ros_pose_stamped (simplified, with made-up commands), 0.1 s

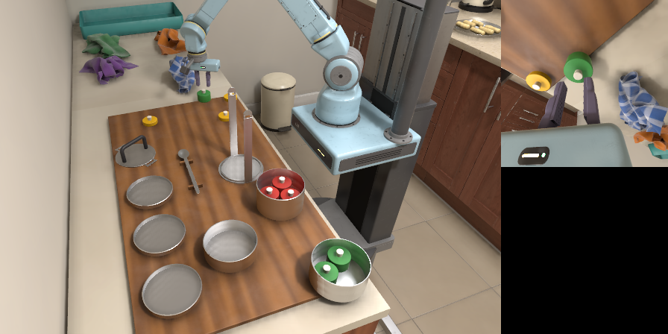R 471 -298 925, 0 0 -100, 87 -50 0, 27. Base. Camera 730 971 1544, -27 -74 -62, -94 34 0
pose: {position: {x: 0.4707, y: -0.2979, z: 0.9246}, orientation: {x: -0.865, y: -0.501, z: -0.003, w: 0.000}}
gripper: {position: 0.0274}
base: {forward: 0.0000, left: 0.0000, turn_left: 0.000}

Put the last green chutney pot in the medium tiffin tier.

pose: {position: {x: 0.4697, y: -0.3006, z: 0.9247}, orientation: {x: -0.866, y: -0.500, z: -0.001, w: 0.000}}
